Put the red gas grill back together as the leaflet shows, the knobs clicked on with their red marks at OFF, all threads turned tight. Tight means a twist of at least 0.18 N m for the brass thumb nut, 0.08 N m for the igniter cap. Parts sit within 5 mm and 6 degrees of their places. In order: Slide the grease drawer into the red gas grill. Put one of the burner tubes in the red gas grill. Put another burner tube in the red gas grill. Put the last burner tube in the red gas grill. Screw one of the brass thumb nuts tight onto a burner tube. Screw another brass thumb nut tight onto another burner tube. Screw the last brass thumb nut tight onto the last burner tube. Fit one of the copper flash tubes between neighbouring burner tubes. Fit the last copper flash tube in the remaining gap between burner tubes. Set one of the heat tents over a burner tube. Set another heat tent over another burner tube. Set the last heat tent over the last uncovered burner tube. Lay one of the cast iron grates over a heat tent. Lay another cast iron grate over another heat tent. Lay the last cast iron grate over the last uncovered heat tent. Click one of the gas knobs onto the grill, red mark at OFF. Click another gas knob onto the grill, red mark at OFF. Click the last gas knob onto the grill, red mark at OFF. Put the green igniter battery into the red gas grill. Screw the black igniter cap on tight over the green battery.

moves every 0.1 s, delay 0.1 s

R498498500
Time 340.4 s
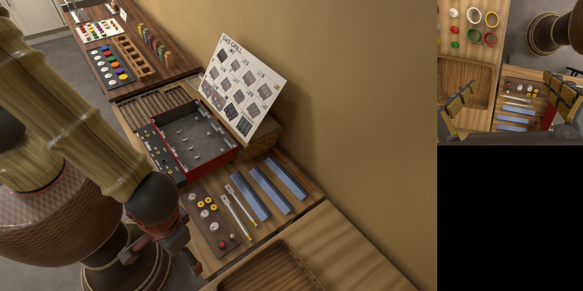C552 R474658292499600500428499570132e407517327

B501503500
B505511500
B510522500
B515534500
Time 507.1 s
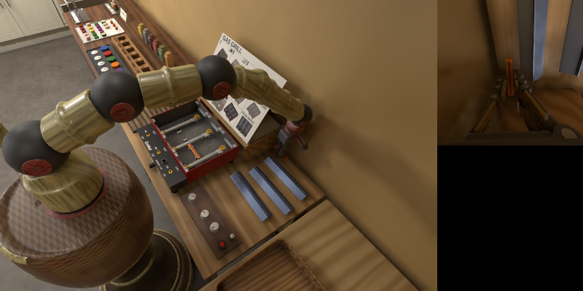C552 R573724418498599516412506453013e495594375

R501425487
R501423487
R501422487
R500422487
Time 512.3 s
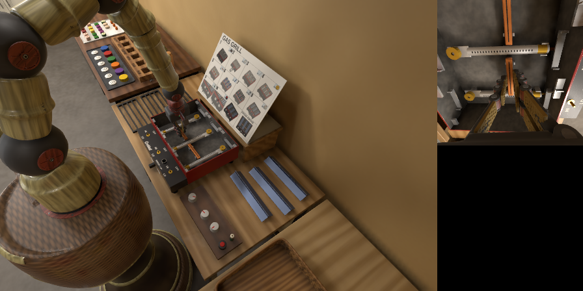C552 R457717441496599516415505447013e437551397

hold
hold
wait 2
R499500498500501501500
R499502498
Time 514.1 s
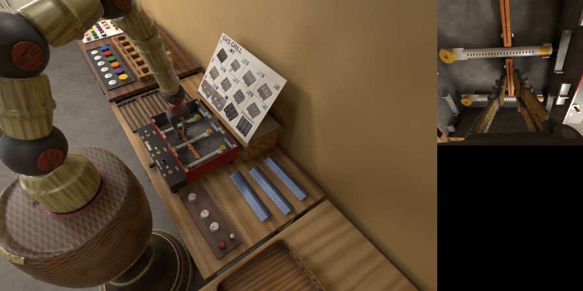C552 R456720441496599516415505448020e438554398

Re505498510
hold
hold
hold
R500488497
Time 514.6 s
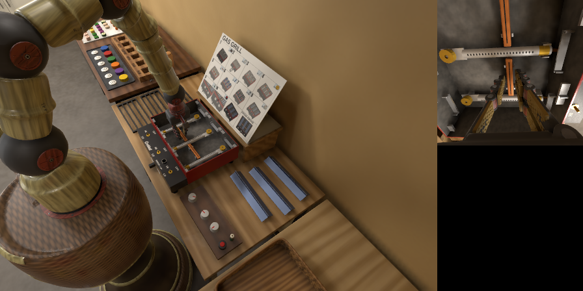C552 R456720441496599516415505448023e438554398

R501478494
R505469489
R509470482
R520471470
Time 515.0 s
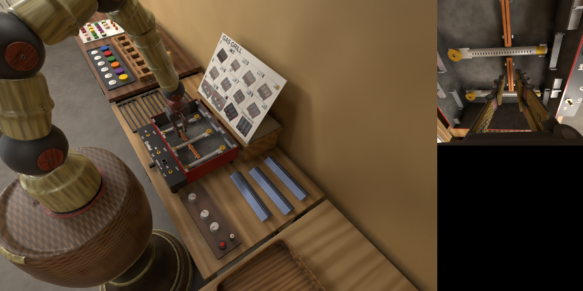C552 R457713440496599516415505448023e437548395

R530476458499500500500
R540480447498500499500
R544484443
R547488441497501499500
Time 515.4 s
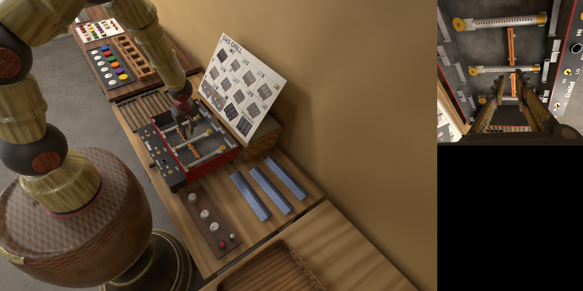C552 R468703425496599516415505448023e440540382

R547490441496501499500
R550492443495501499500
R552494445495501499500
R556496448494501499500
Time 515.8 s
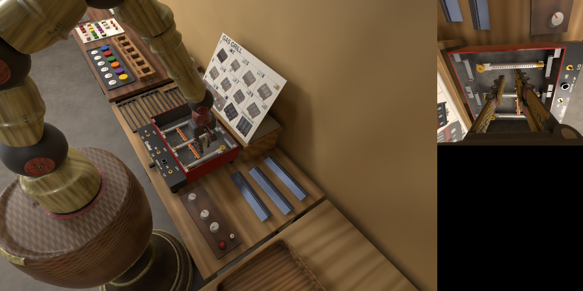C552 R487699403497599513414504449023e449537369

R557499451494501498500
R559503453495501498500
R558508455495501498500
R557516457495501499500
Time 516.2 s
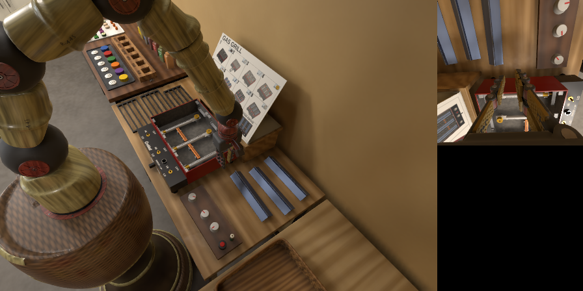C552 R510699384498600507414502450023e461540360

R552525461495501498500
R540534469496501498500
R528538479497501498500
R515535489
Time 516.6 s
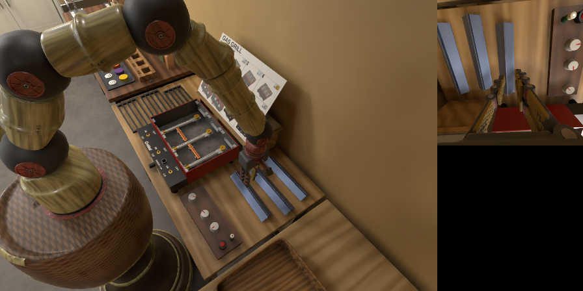C552 R531708369499600502413500451023e475551354

R506528495
R501516499
R499506500499500499500
hold
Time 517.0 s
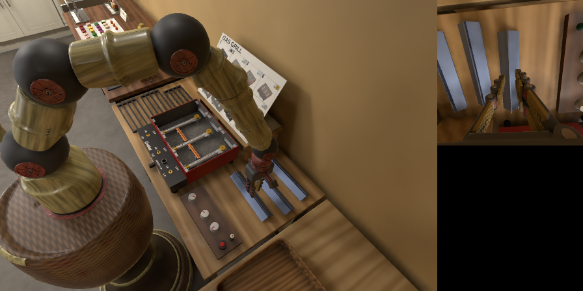C552 R535720366499600501413500451023e481561353

hold
hold
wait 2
R498498501
hold
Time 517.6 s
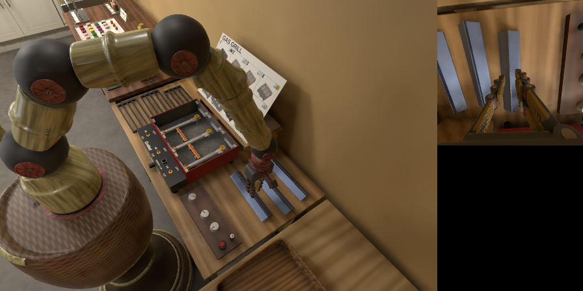C552 R535721366500600500413500451023e481562354

hold
R498498500
hold
hold
R498501501
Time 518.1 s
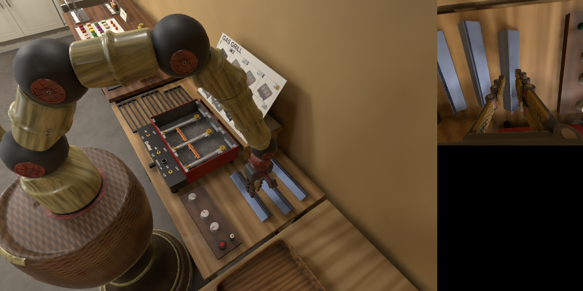C552 R535721366500600500413500451023e481561354

R497504502
R497506502
R498506501
R499509501
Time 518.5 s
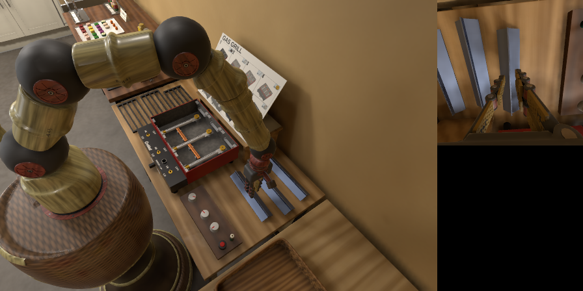C552 R535723367500600500413500451023e482563354

R499512500
R499513500
R499510500
R499505500
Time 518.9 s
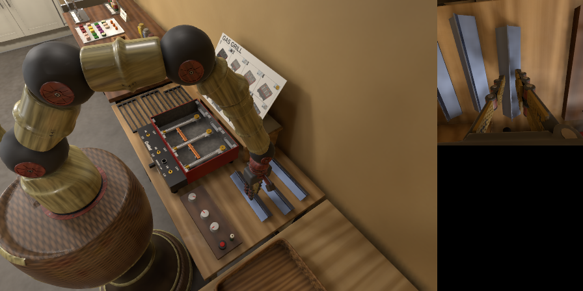C552 R535728367499600500413500451023e484567355

R498502500500500499477
hold
hold
hold
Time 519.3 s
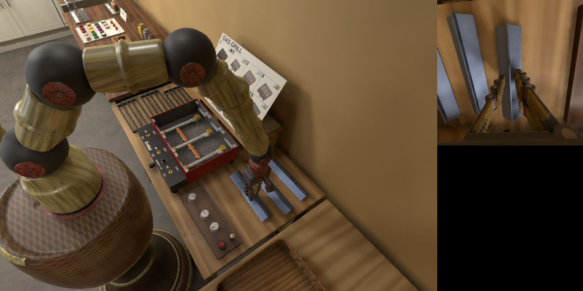C552 R535729367500600500413500451023e484568355

R498499500
hold
hold
R499498500
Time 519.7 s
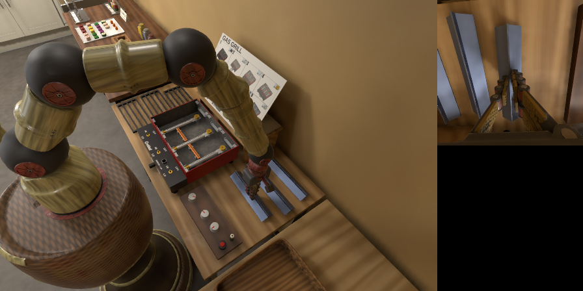C552 R535730367500600500413500451005e484568355

hold
hold
R499486500500504500500
R498472500500509500500
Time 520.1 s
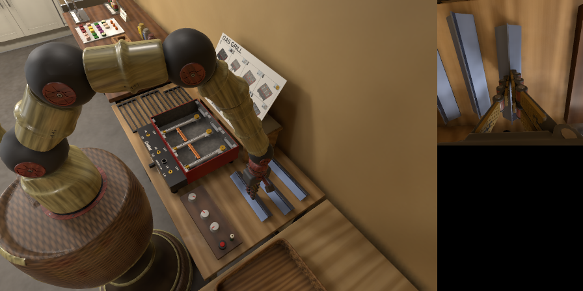C552 R535730367500600500413500451002e484568355

R498452500500516500500
R493441501500521500500
R484437504500526500500
R470443507500530501500
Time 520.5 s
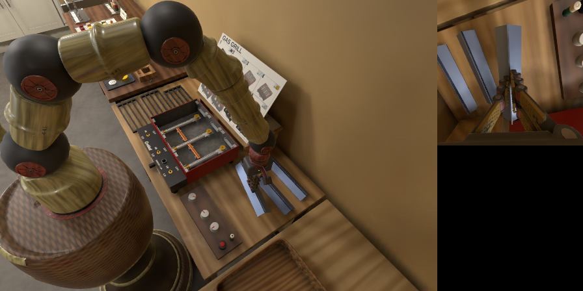C552 R533711367501600500404501473002e478556354

R457454511500532501500
R449465514501533501500
R443476518501534501500
R442484521501534501500
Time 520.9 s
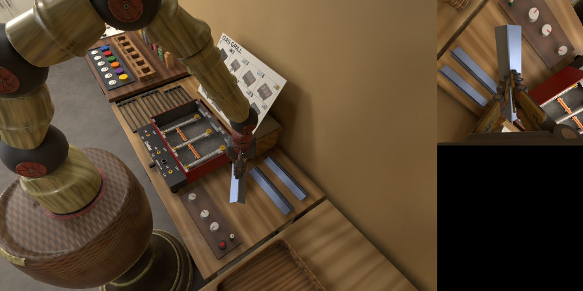C552 R516695371501600500401501517002e462539354

R443490528500534501500
R447494535500533501500
R455496546501532501500
R464498553501530501500
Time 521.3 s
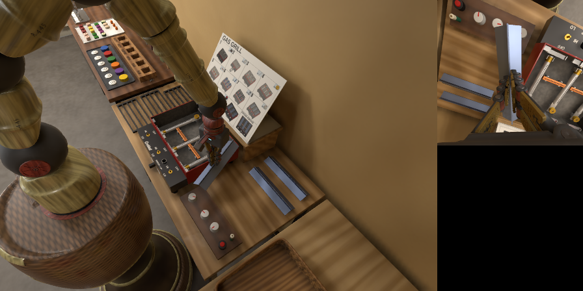C552 R495691383501600499419502559002e449531360

R474500554501525501500
R481504547501520501500
R488507534502513501500
R493509520502508501500
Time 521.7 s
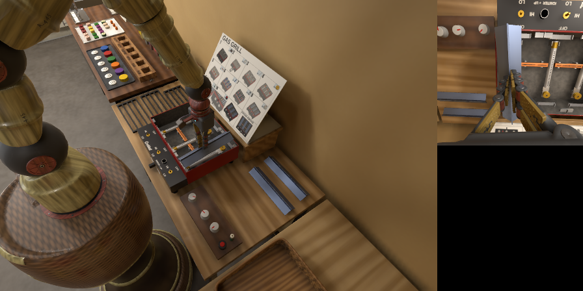C552 R485692403500600498443502582002e443532370

R497506508502504500500
R500501502
hold
R500499499
